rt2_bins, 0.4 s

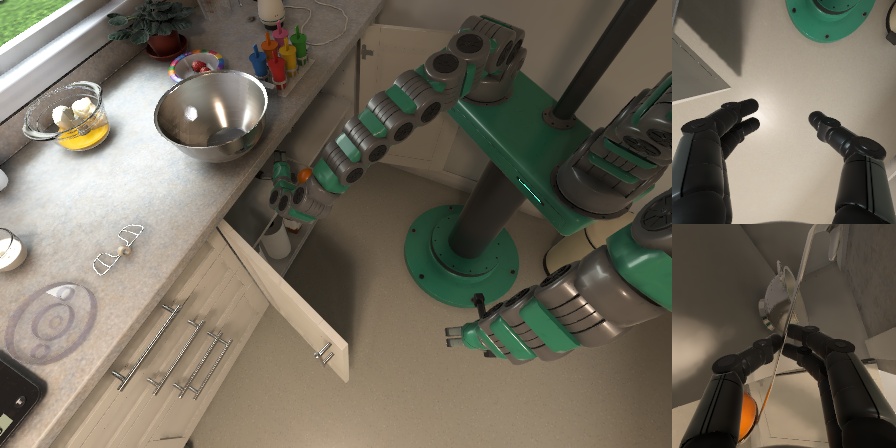R 678 -420 494, -19 -96 -21, -37 -13 92, 0, tips 0 -9 145, 12 9 147, -12 3 145. L 478 374 564, -10 -13 -99, -91 42 4, 55, tips 0 36 145, 12 -36 147, -12 -35 146. Camera 804 401 1395, -19 -46 -87, -90 43 -4

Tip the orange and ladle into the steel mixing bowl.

0 117 137 138 114 110 120 255 128 128 128 128 128 128 128 128 128 128 128 128 128 128 128 143 128 128 128 128 128 128 128 128 128
